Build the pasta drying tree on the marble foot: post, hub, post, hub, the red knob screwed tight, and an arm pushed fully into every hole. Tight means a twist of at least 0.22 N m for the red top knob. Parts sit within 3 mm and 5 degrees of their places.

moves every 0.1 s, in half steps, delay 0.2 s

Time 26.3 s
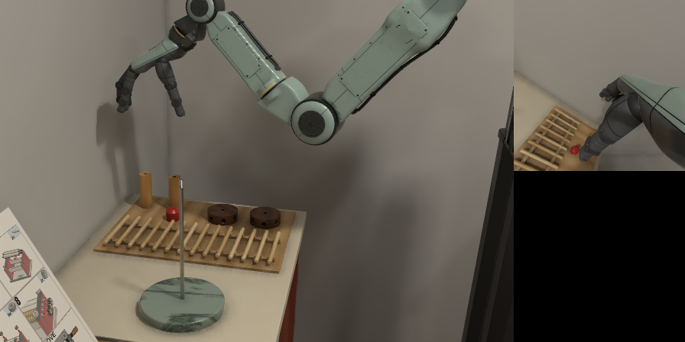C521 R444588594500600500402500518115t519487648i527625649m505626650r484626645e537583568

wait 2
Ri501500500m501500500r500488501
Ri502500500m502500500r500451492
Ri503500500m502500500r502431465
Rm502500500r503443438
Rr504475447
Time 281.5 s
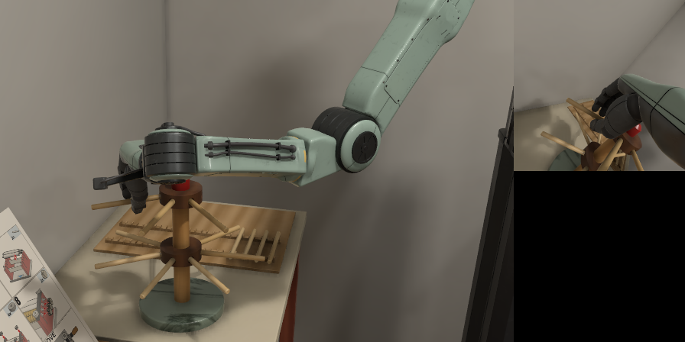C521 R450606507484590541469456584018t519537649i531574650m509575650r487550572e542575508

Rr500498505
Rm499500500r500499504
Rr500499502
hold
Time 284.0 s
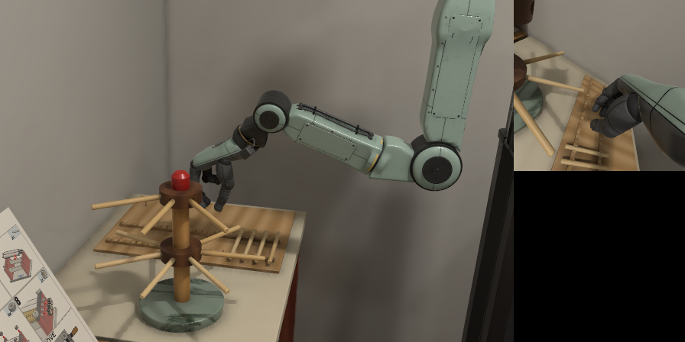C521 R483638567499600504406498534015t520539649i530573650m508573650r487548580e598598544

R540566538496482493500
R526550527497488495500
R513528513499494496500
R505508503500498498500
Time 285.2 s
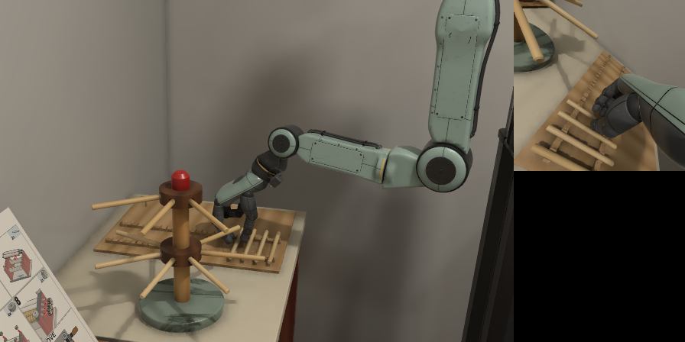C521 R495661577507600499402507518015t520539649i530573650m508573650r487548580e599597542

R500500500
hold
Rt500501500i500499500m500499500
Rt500504500i500495500m500495500
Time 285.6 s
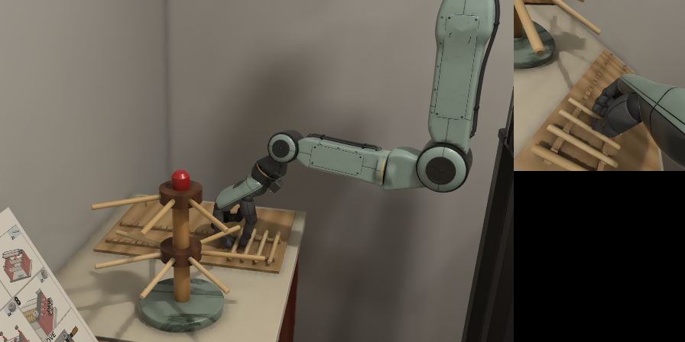C521 R495663577507600499402507518014t520540649i530573650m508573650r487548580e599597542

hold
Rt500504500i500495500m500495500
Rt500499500m501500500
Rt500507498i499497499m500497499r500500499
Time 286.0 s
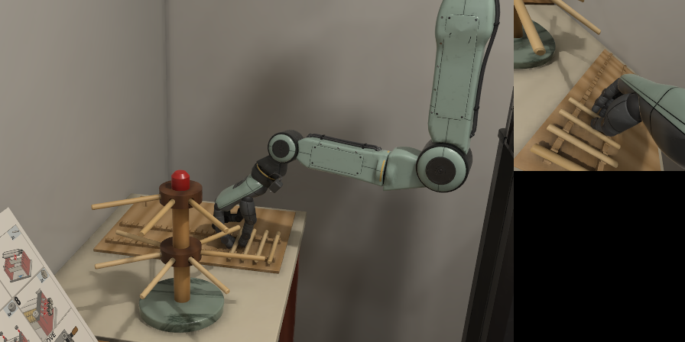C521 R495663577507600499402507518008t520542649i531569650m508569650r487548580e599597542

Rt501515495i499495498m500494497r500500496
Rt502520493i499492497m499492496
Ri499492497r500500496
Ri498491496m499491496r500500497
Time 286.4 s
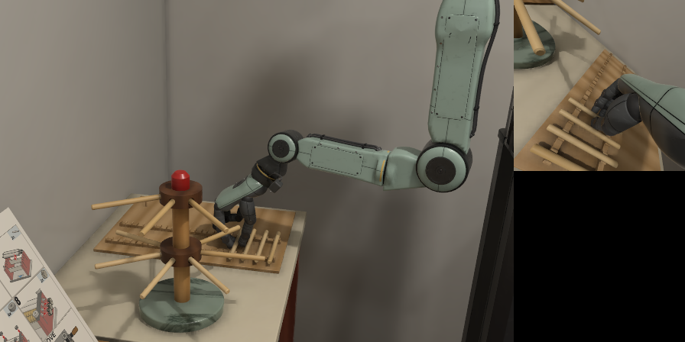C521 R495663577507600499402507518006t520543649i530568650m508568650r487548578e599597542

R500498500r500500497
R500486500t502519494i498491497r500501497
R500472500r500501497
R500468500
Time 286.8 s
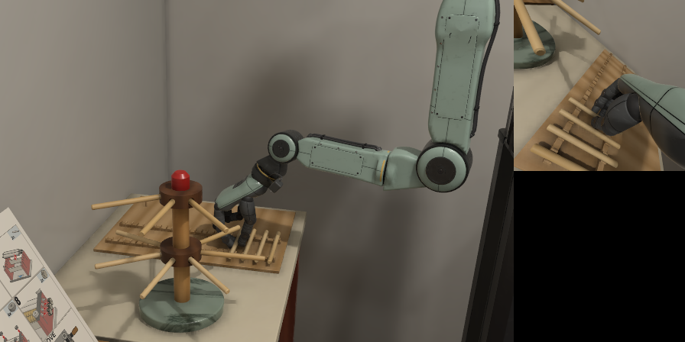C521 R495663577507600499402507518005t520544648i530568649m508568649r487548573e599597542

R500472500r500501497
R500484500
R500494500
Rt502518493r500502498
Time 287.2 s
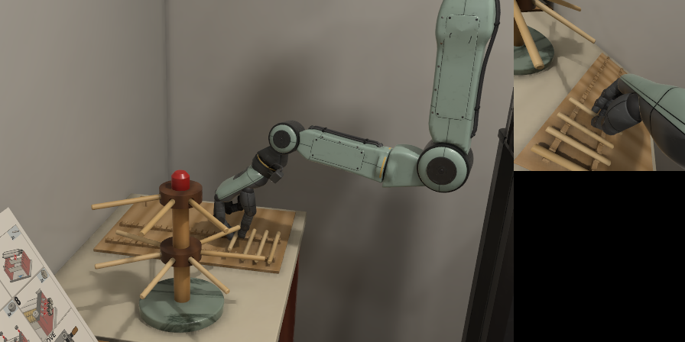C521 R495656577507600499402507518005t520545649i530568650m508568650r487550570e600597542

hold
R500498498500498500500
R504482493495488505500
R507466487491478510500
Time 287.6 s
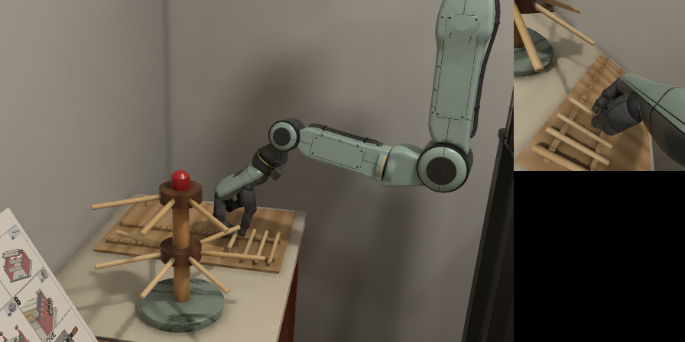C521 R495656577507600499402507517005t520545648i530568650m508568650r487552567e600597542

R511458480488474514500
R515456473488472516500
R515456471488470516500
R515458471486470515500
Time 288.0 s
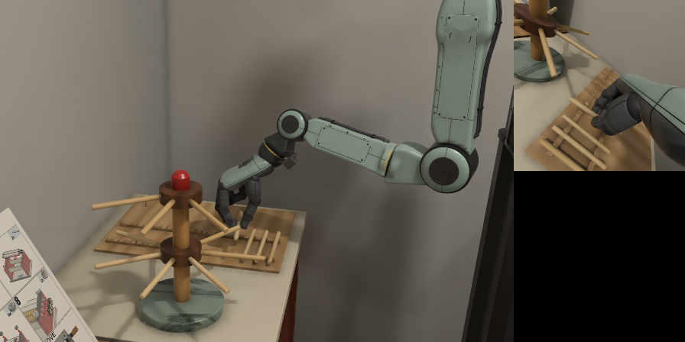C521 R497647573498600492400498499005t520545648i530568650m508568650r487552567e602597540

R514458468486470515500
R514460466486470515500
R514460466486470515500
R515460464487470513500
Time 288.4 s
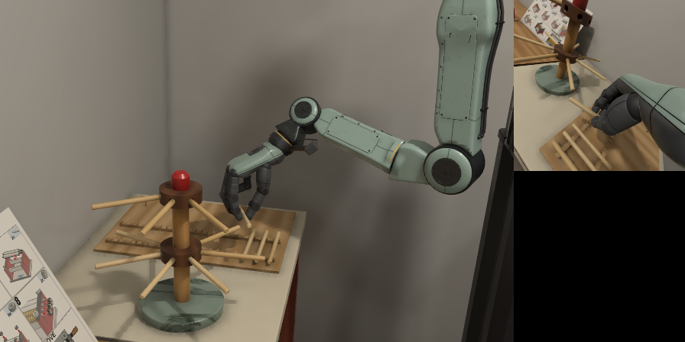C521 R499637565489598481404484477005t520545648i530568650m508568650r487552567e603597538

R515460464487470513500
R513462464486468515500
R509464461486468515500
R510464459487470513500
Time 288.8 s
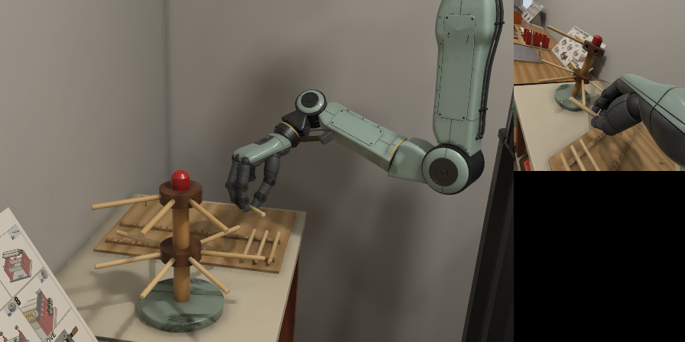C521 R502628557483594470414471458005t520545648i530568650m508568650r487552567e602597538

R508466459487470513500
R506466458486470515500
R504468456486470515500
R503470455487468513500
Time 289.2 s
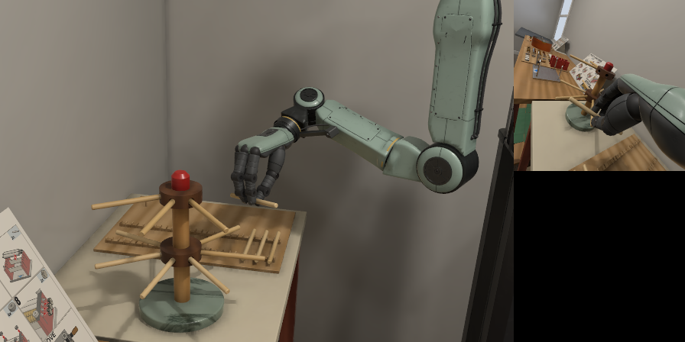C521 R504621548481589459428459444005t520545648i530568650m508568650r487552567e600597540

R499472454487468513500
R497472454486470515500
R497476452486470515500
R495476452486470515500
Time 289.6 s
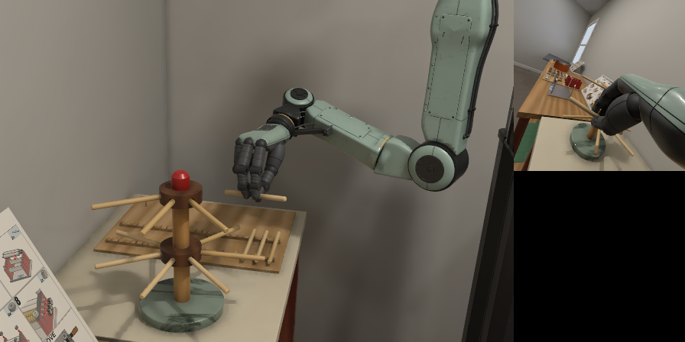C521 R504615538482583447448446434005t520545648i530568650m508568650r487552567e596598543

R493478451487470513500
R491480453487470513500
R487484452486470515500
R485486453486472515500
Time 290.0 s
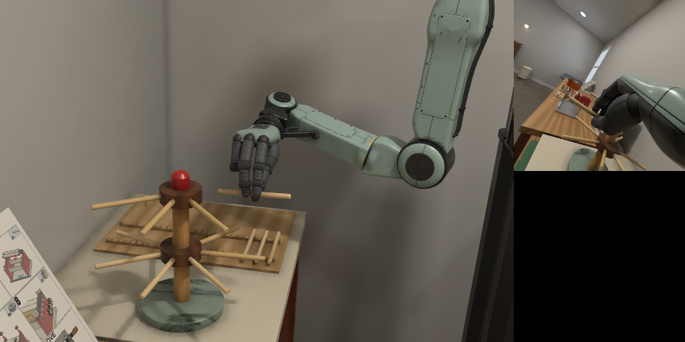C521 R503609525488574434473434430005t520545648i530568650m508568650r487552567e589597547

R483490459487474513500
R483494467489476512500
R488498481494486507500
hold
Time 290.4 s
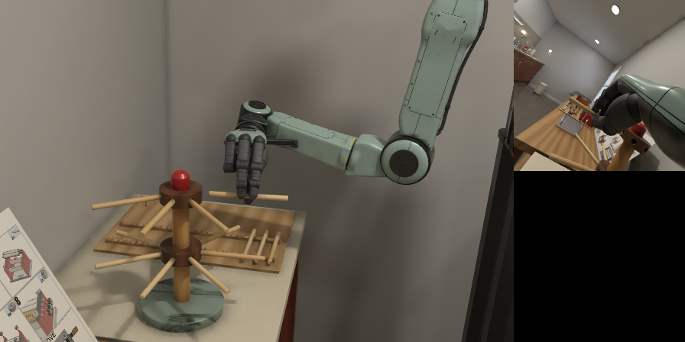C521 R500606515495567426495426433005t520545648i530568650m508568650r487552567e580596550

hold
hold
hold
R493502502
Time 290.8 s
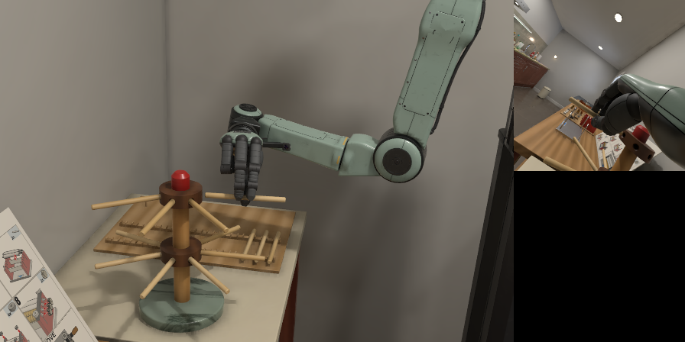C521 R500606515496566425496425434005t520545648i530568650m508568650r487552567e579596550

R485502503
R481502504
R479500503
R477500503
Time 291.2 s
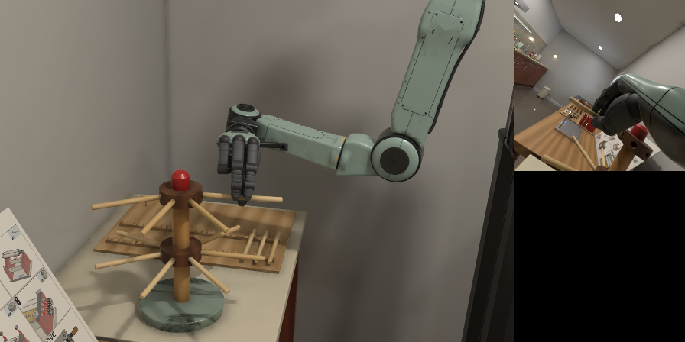C521 R497606515496566425496425434005t520545648i530568650m508568650r487552567e576596551

R475500502
R479502501
R487502503
hold
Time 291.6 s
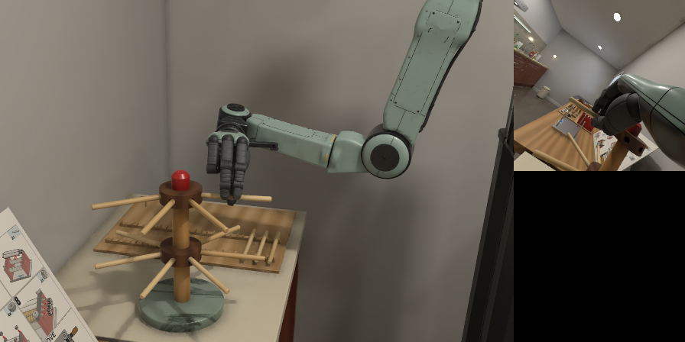C521 R492607516496566425496425434005t520545648i530568650m508568650r487552567e571595552

hold
R498500500
hold
Rt501513496i499492497m499493497
Rt500504499i500497499m500498499
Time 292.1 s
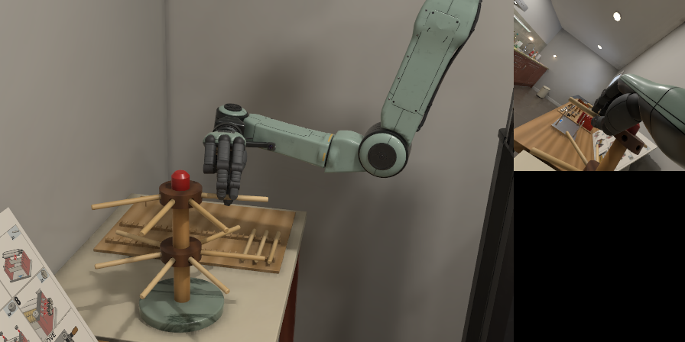C521 R491607516496566425496425434005t520545648i530568650m508568650r487552567e571594552

Rt500499500i500501500m500501500
hold
Ri499501500m500501500
Rt500500499i500501500m500501500
Rt500497500i500503500m500503500
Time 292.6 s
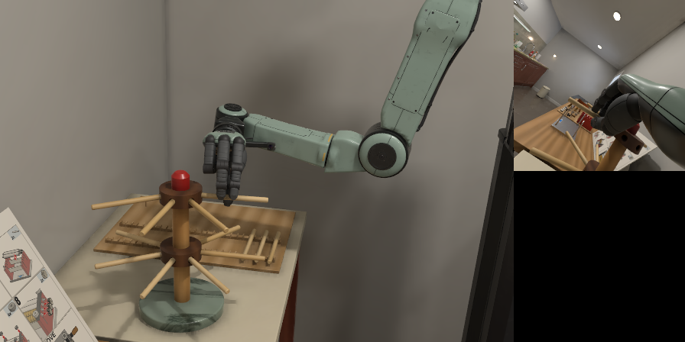C521 R491607516496566425496425434008t520543649i531570650m508570650r487552567e571594552

Rt500495500i500505500m500505500r500498504
Ri500504500m500504500r500497507
Rm500502500r500497508
Rr500499507
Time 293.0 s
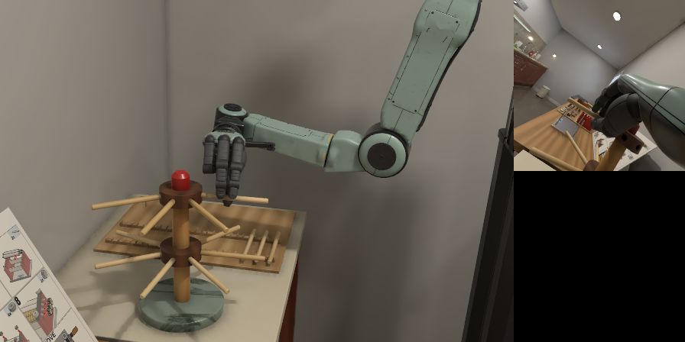C521 R491607516496566425496425434016t520539648i530574650m508574650r487551569e571594552

Rr500500505
Rr500500503
Rr500500502
hold
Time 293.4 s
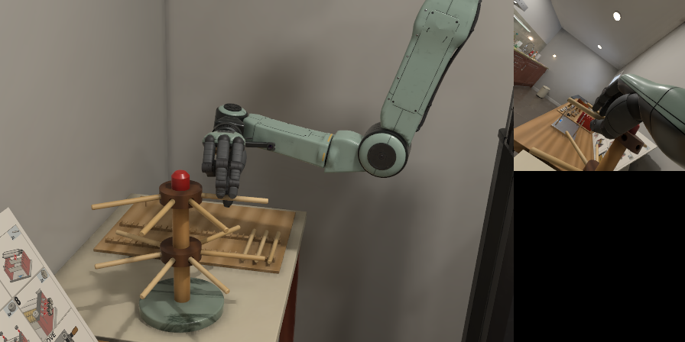C521 R491607516496566425496425434018t520538648i530575650m508575650r487549578e571594552

R501498504t500501500i500498500m500498500
R502488517500502500500i500498499m500498499
R503478532502506499500t500506499i500496499m500497499r500500498
R504486542506516491500t500499500i500499500m500499500r500499500
R507502549510526486500t500502500i500499500m500499500r500500499
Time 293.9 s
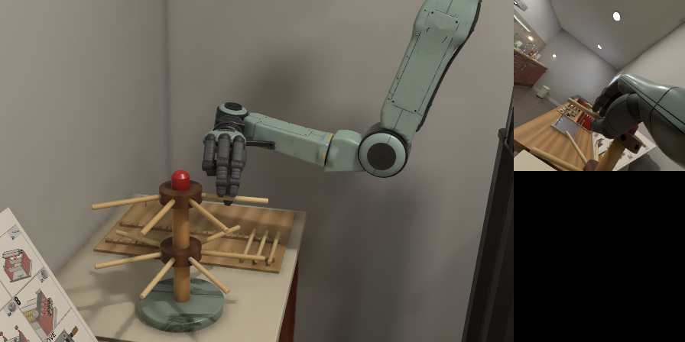C521 R491605518495567426495425434015t520539648i530573650m508573649r487549579e571595553

R507514547512530484500t500498501i500501501m500501501r500500501
R508522545514530483500i500501500m500501500
R508526545514532483500
R508526545514532485500
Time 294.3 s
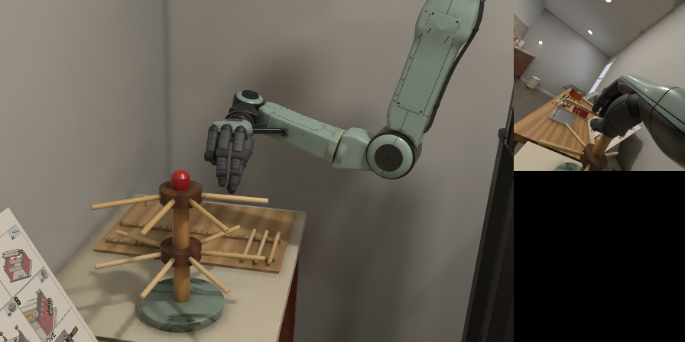C521 R492606529488573433475432431014t520540649i530572650m508573650r487549579e579596552

R506528543514530485500
R507528541514530483500
R507530539514532483500
R507532539514532485500
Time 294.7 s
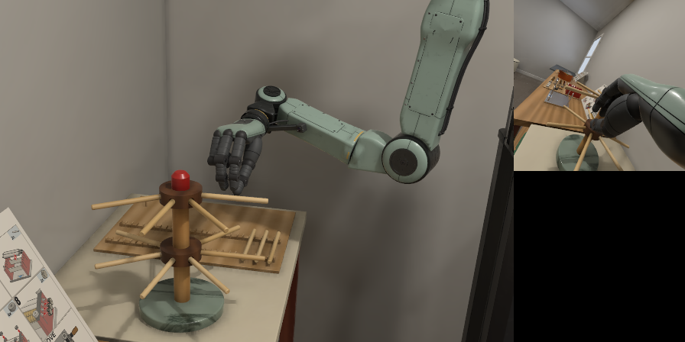C521 R493612538483580443453442433015t520539649i530573650m508573650r487549579e585597550

R508534537514530485500
R508534535514530483500
R508534537514532483500
R506536536514532485500
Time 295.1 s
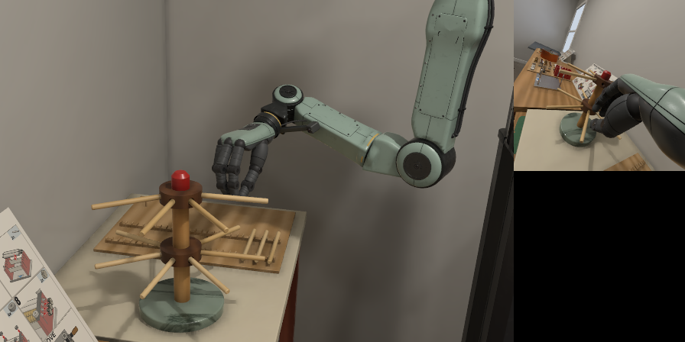C521 R495620548482588457429458443015t520539649i530573650m508573650r487549579e593598545

R507538532514532485500
R509538533514532483500
R509540533514532483500
R507540532514532485500
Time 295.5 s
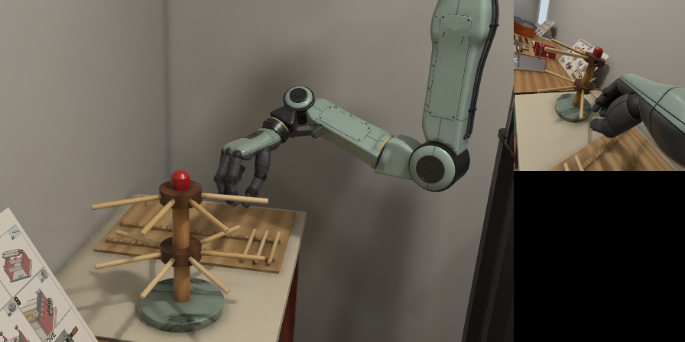C521 R497628557485594470413473459015t520539649i530573650m508573650r487549579e599597541

R507542532514530485500
R507544532514530485500
R507548532514532485500
R507550530514532485500
